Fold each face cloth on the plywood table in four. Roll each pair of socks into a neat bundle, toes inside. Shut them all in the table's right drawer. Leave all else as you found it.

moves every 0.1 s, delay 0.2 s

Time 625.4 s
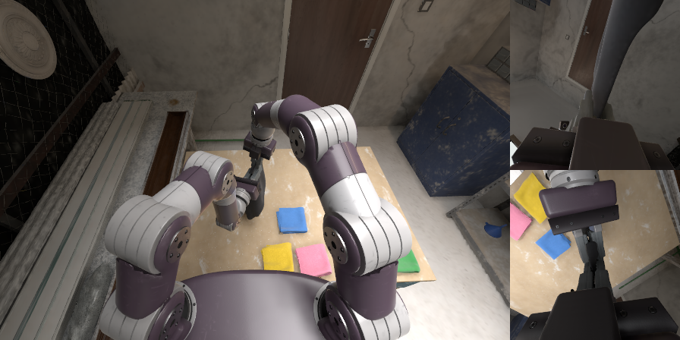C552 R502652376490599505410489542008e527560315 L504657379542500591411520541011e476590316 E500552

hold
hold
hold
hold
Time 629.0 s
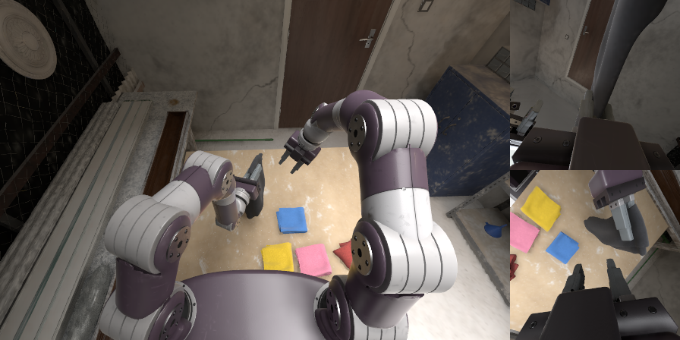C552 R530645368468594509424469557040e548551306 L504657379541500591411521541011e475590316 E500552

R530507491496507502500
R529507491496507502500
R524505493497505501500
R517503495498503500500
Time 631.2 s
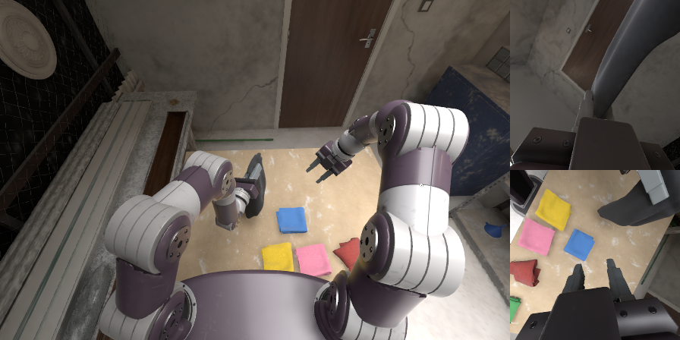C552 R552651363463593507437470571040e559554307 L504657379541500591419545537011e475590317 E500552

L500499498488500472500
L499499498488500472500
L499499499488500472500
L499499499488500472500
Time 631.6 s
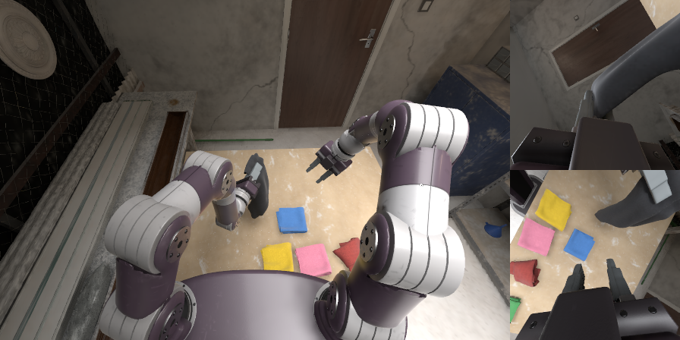C552 R552651363463593507437470571040e559554307 L504657379541500591445580525011e475589317 E500552

L499499499488500472500
L499499499488500473500
L499499499487500473500
L499499498487500472500
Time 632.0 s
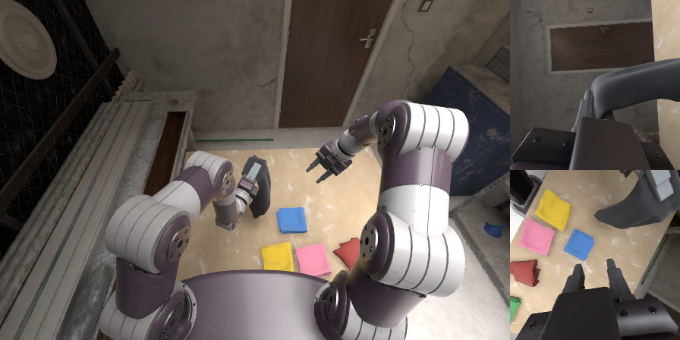C552 R552651363463593507437470571040e559554307 L504657379541500591483598508011e475590317 E500552

L499499498488500472500
L500499499488500472500
L500499499488500472500
L499499499488500472500
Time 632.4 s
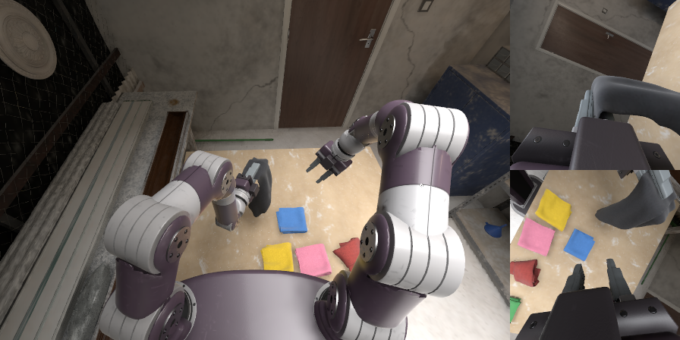C552 R552651363463593507437470571040e559554307 L504657379541500591524596489010e475589317 E500552

L499499499488500473500
L499499499488500472500
L499499499488500472500
L499499499488501472500
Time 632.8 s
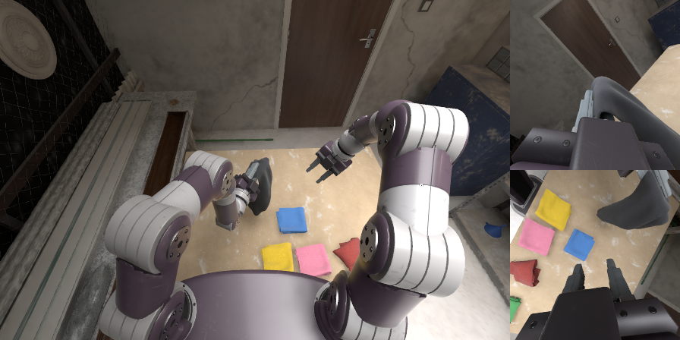C552 R552651363463593507437470571040e559554307 L504657379541500591561574472010e475589317 E500552

L499499499488501472500
L499499498487500472500
L499499498487500472500
L500499499488500472500
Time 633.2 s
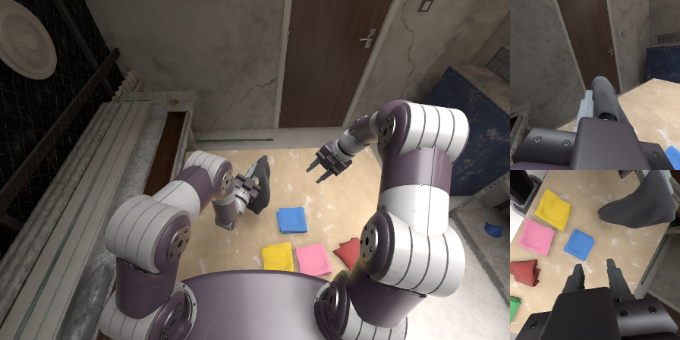C552 R552651363463593507437470571040e559554307 L504657379542500591585536461010e475590317 E500552

L500499499488500472500
L499499499488500473500
L499499499488500473500
L499499499488500472500
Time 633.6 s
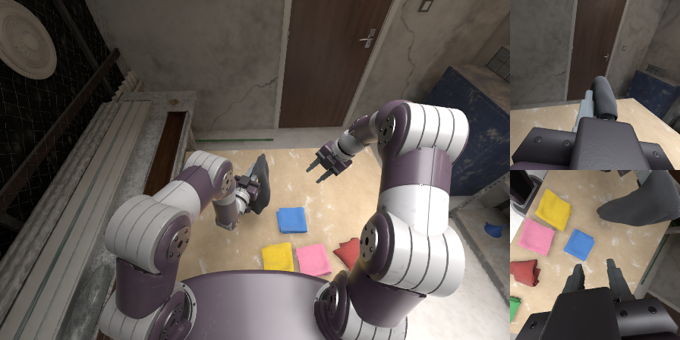C552 R552651363463593507437470571040e559554307 L504657379542500591591491459010e475589317 E500552

L499499498488500472500
L499499498488500472500
L499499499488500472500
L499499499488500473500
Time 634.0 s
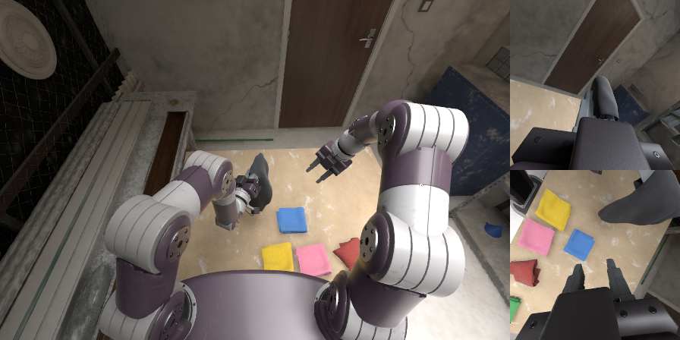C552 R552651363463593507437470571040e559554307 L504657379541500591578448465010e475589317 E500552

L499499499490500478500
L499499499493500484500
hold
L499499499499500497500
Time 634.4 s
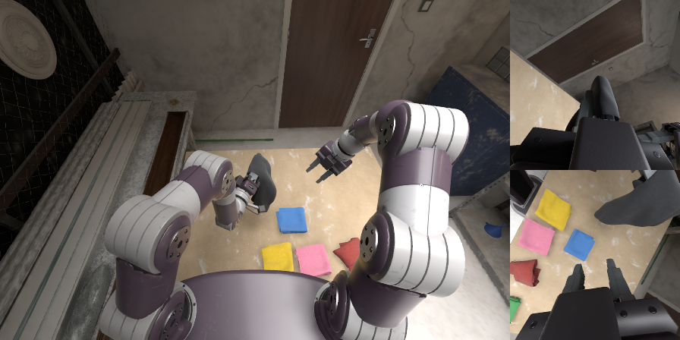C552 R552651363463593507437470571040e559554307 L504657379541500591553419476010e475589317 E500552

hold
hold
hold
hold
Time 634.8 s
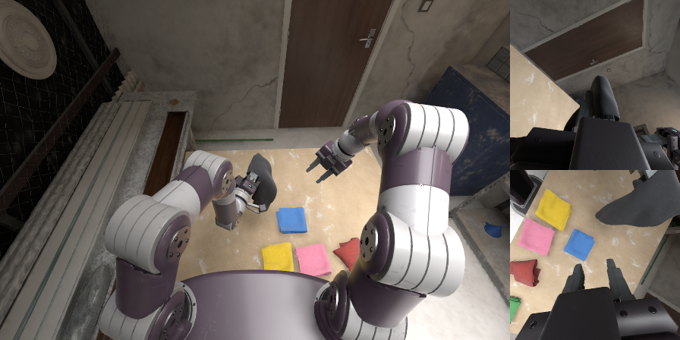C552 R552651363463593507437470571040e559554307 L504657379541500591549416478010e475589317 E500552

hold
L498499498
hold
hold
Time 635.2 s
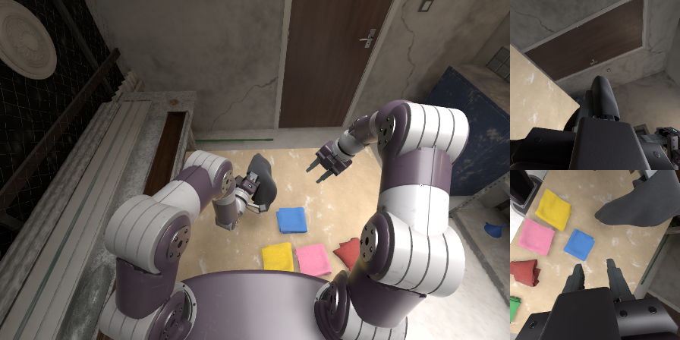C552 R552651363463593507437470571040e559554307 L504657379541500591549416478010e475589317 E500552

hold
hold
hold
hold
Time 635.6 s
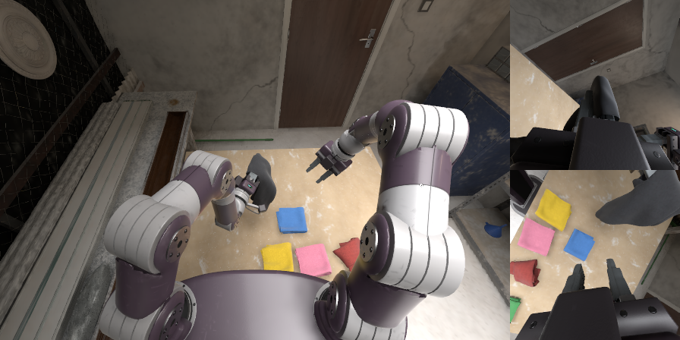C552 R552651363463593507437470571040e559554307 L503657379541500591549416478010e475589317 E500552

hold
hold
hold
hold
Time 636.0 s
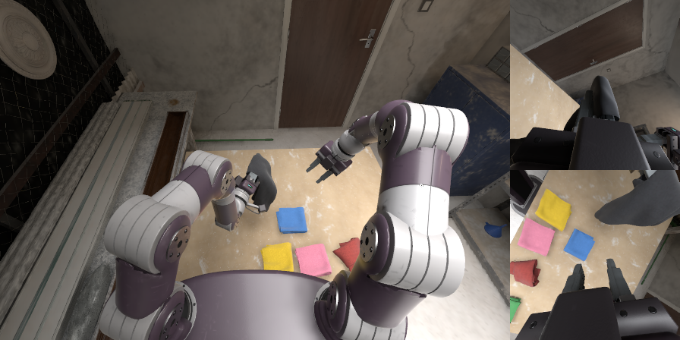C552 R552651363463593507437470571040e559554307 L503657379541500591549416478010e475589317 E500552

hold
hold
hold
hold
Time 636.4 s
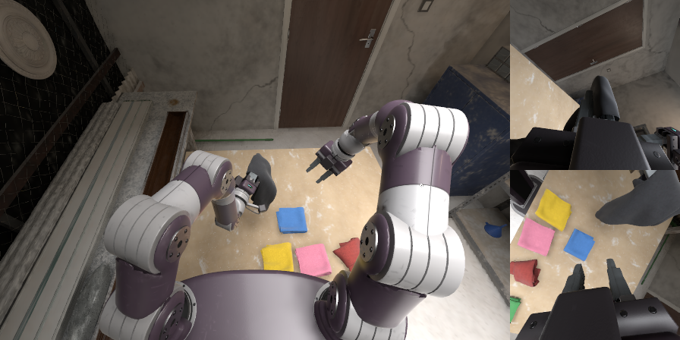C552 R552651363463593507437470571040e559554307 L503657379541500591549416478010e475589317 E500552

hold
hold
hold
hold
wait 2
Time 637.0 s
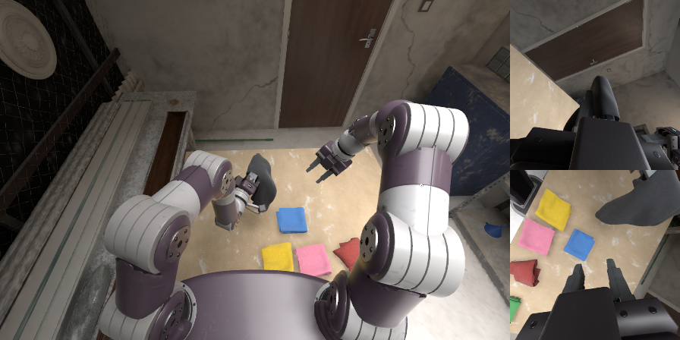C552 R552651363463593507437470571040e559554307 L503657379541500591549416478010e475589317 E500552

hold
L499499499498500497500
L499499499496500493500
L499499499494500489500
L500499500493500486500
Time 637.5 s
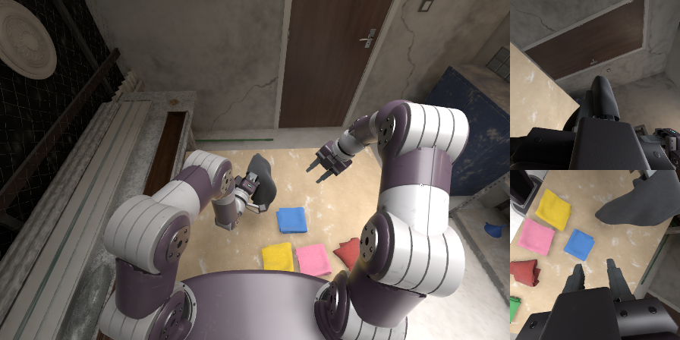C552 R552651363463593507437470571040e559554307 L503657379541501591547414479010e475589317 E500552

L500499500492500485500
L499499499492499485500
L499499499492499485500
L499499500492500484500
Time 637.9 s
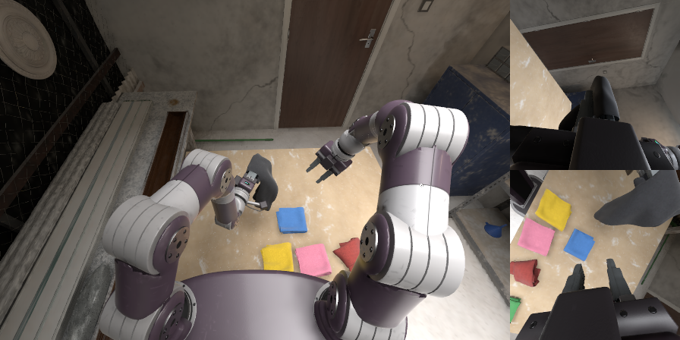C552 R552651363463593507437470571040e559554307 L503657379541503591528405490010e475588317 E500552

L499499500492500484500
L499499500491499485500
L500499500491499485500
L500498500492499485500
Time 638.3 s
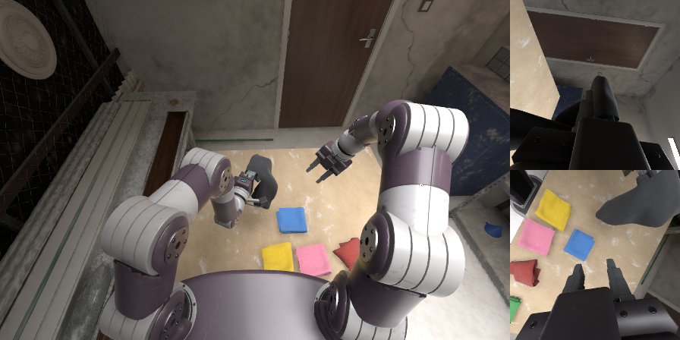C552 R552651363463593507437470571040e559554307 L503657380542505591505400503010e475587317 E500552

L500498500492499485500
L500498500492499484500
L500498500492498485500
L500498500492498485500
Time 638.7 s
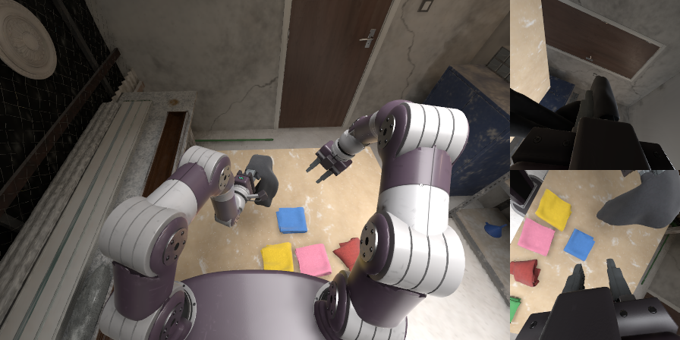C552 R552651363463593507437470571040e559554307 L503657380541507591483403516010e474585316 E500552

L500498500492499485500
L500499500492499485500
L500499500493499488500
L500498499495499491500
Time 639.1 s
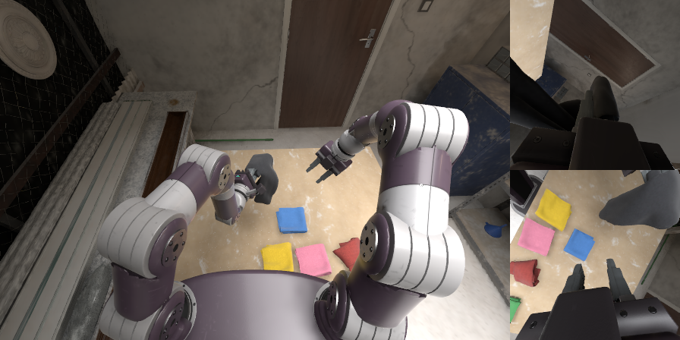C552 R552651363463593507437470571040e559554307 L504657381541509591461412527010e475584316 E500552

L499498499
hold
hold
L499499499500500499500
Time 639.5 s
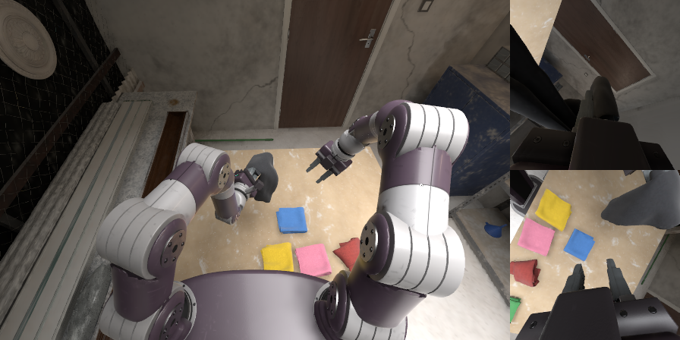C552 R552651363463593507437470571040e559554307 L504656381541511590452418532010e475583316 E500552

hold
hold
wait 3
L500498499498500497500
L500498500496499493500
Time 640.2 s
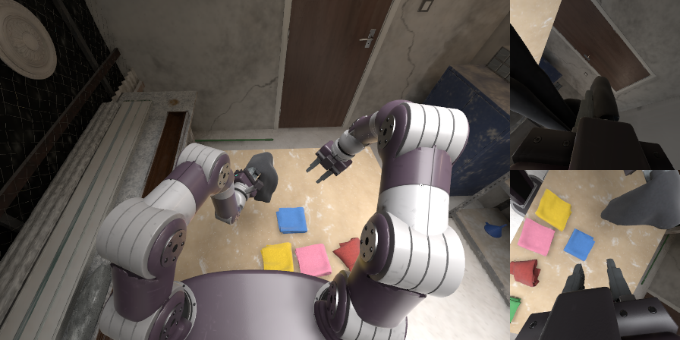C552 R552651363463593507437470571040e559554307 L504656381541510590451419532010e474583316 E500552

L500497500495498490500
L500496501494498487500
L501495501493497485500
L501496501492497485500
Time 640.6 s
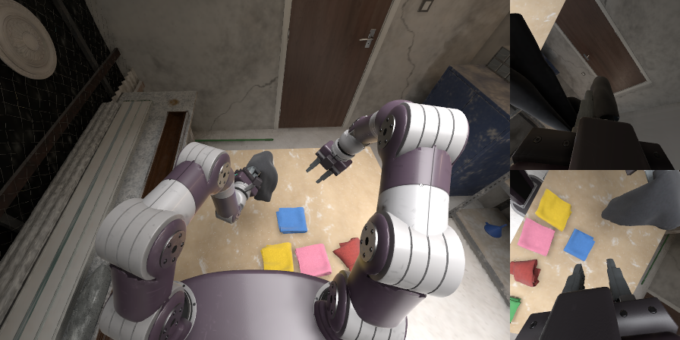C552 R552651363463593507437470571040e559554307 L504656382541511590442427536010e475582316 E500552

L500496501492497485500
L500496502493498486500
L500496501493498486500
L500495501493497485500
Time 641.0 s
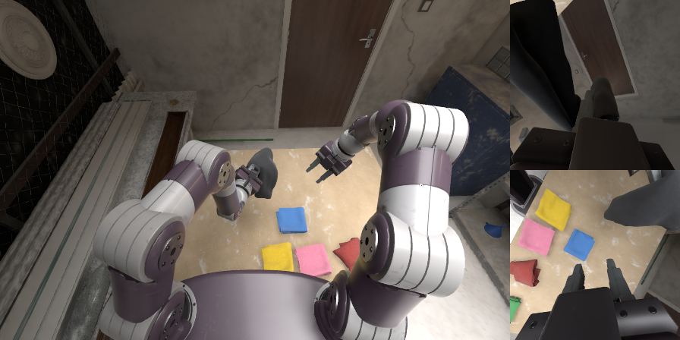C552 R552651363463593507437470571040e559554307 L505654383540513591426446540010e475580315 E500552

L501495501493497485500
L501496501493498486500
L500497500494498489500
L500498500495498492500
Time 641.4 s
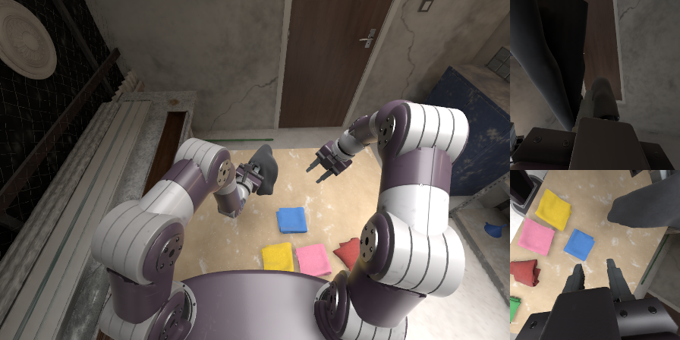C552 R552651363463593507437470571040e559554307 L506653384540514591415468542010e475578314 E500552

L500498500497499495500
hold
hold
hold
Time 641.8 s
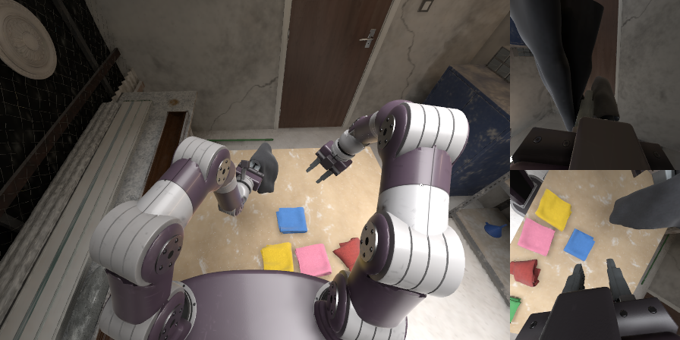C552 R552651363463593507437470571040e559554307 L506652384539516590412480542010e475577314 E500552

hold
hold
hold
hold
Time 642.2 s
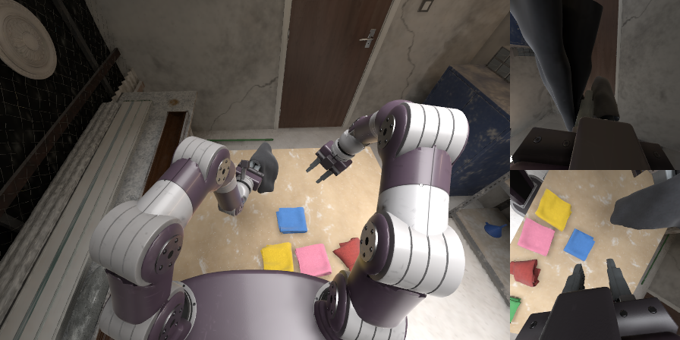C552 R552651363463593507437470571040e559554307 L506652384539516590412480542010e475577314 E500552

hold
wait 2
L499498499
L498493505500499500500
L498483515499497500500
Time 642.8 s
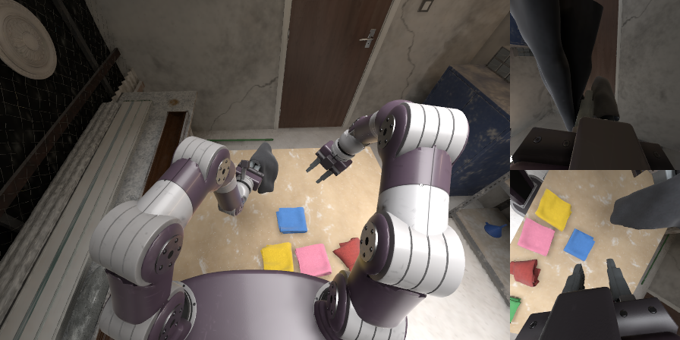C552 R552651363463593507437470571040e559554307 L506652384539516591412480542010e475577314 E500552

L497470526498495500500
L496457532496493500500e493471489
L496442534496493500500e490465481
Re500500500 L497429530495494500500e488463473
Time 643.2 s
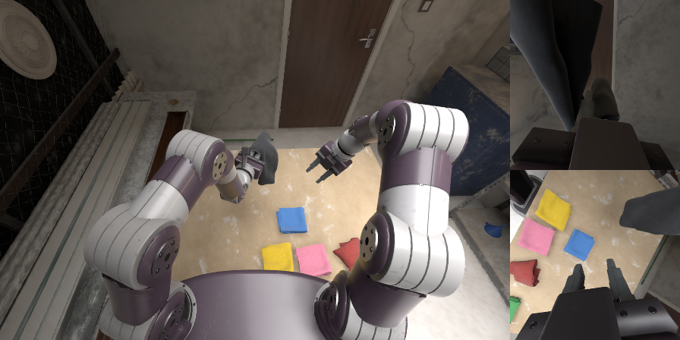C552 R552651363463593507437470571040e559553307 L505643393535518592410480538010e474572313 E500552

L499419522495495501500e487462469
L502412511495498500500e487464466
L505414499495502500500
L506420490495505500500
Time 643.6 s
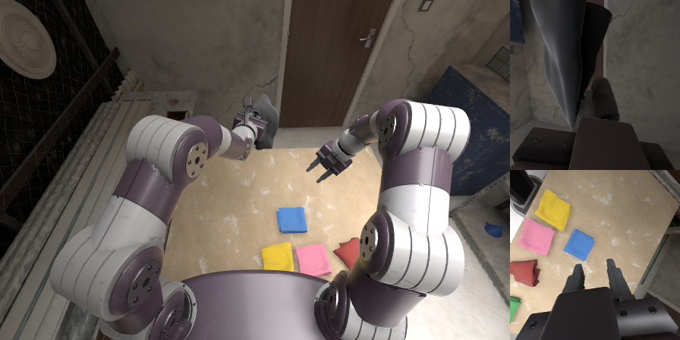C552 R552651363463593507437470571040e559553307 L505610405527524593407481532010e469556302 E500552

L507432485496506500500
L506449484497505500500
L505466487498504500500
L503483493
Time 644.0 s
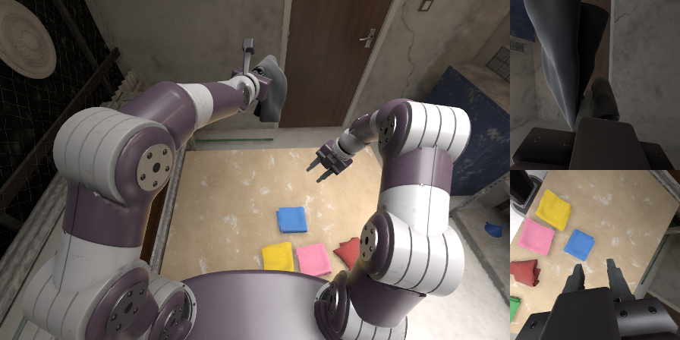C552 R552650363463593507437470571040e559553307 L507578401533530590409483539010e464542288 E500552

L501494497500501500500
Le500507500
hold
hold
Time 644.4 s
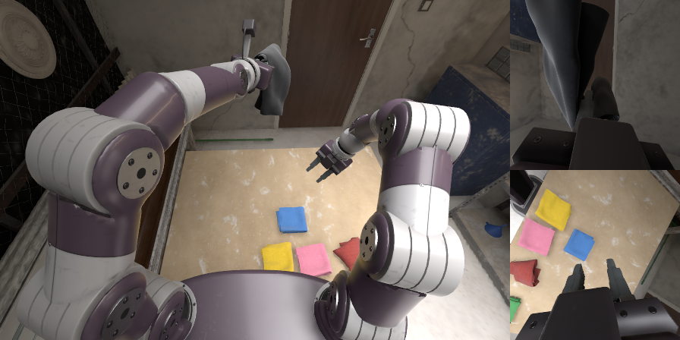C552 R552650363463593507437470571040e559553307 L508572398535531588411483542010e462539284 E500552

hold
hold
hold
hold
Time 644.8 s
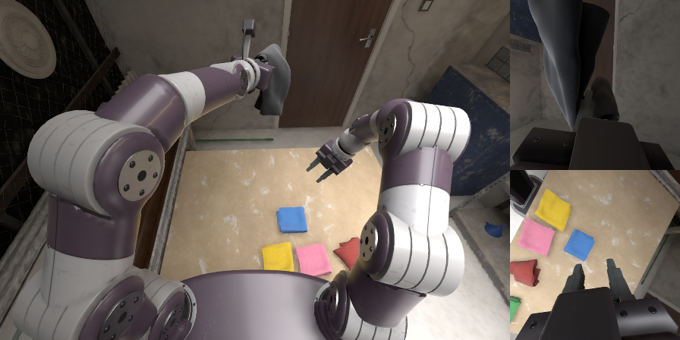C552 R552650363463593507437470571040e559553307 L508572398536531588411483542010e462540284 E500552

hold
hold
L499499498499499496500
L499499499497498493500
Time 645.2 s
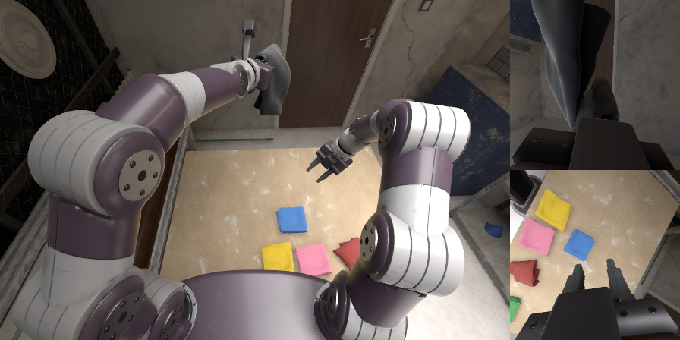C552 R552650363463593507437470571040e559553307 L508572398536531588411483542010e462540284 E500552

L499499499496496489500
L499498498495495486500
L500499498494495485500
L499499498494494485500
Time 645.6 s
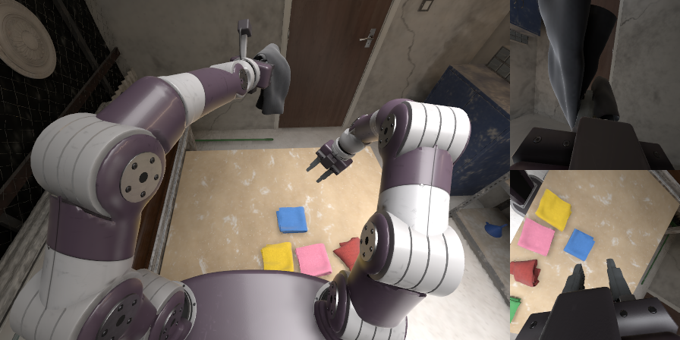C552 R552650363463593507437470571040e559553307 L508572398536531588408497538010e462541284 E500552

L499499498494494485500
L499499499494494484500
L499499499494495485500
L498499499494495485500
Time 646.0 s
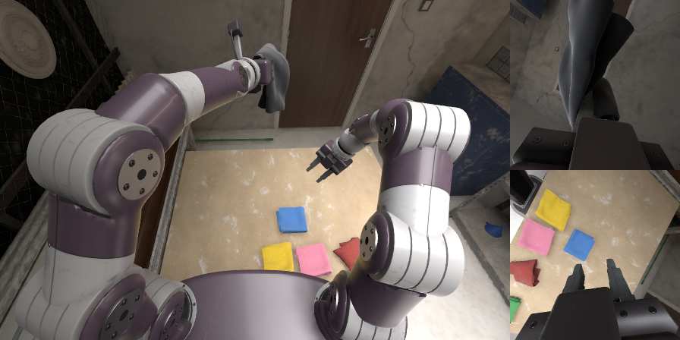C552 R552650363463593507437470571040e559553307 L509572398535531588407521530010e462540284 E500552

L498499498495494485500
L499500498494494485500
L499499499494495485500
L499499499494495484500
